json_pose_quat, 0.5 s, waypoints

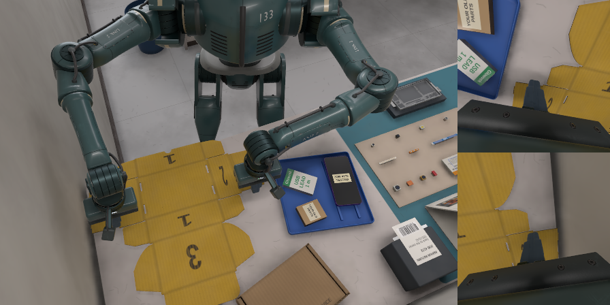R 595 -322 72, 8 -19 -98, 40 -89 21, 0. L 490 39 60, 0 0 -100, 29 -96 0, 0. Base. Camera 864 -18 865, -52 -2 -86, -2 100 -1
{"right": {"position": [0.595, -0.322, 0.072], "rotation": [0.101, 0.972, 0.209, 0.021], "gripper": 0.000}, "left": {"position": [0.490, 0.039, 0.060], "rotation": [0.001, -0.989, -0.148, 0.000], "gripper": 0.000}, "base": [0.000, 0.000, 0.000]}

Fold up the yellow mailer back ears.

{"right": {"position": [0.609, -0.339, 0.061], "rotation": [0.104, 0.983, 0.151, 0.018]}, "left": {"position": [0.494, 0.029, 0.056], "rotation": [0.002, -0.988, -0.154, 0.000]}}
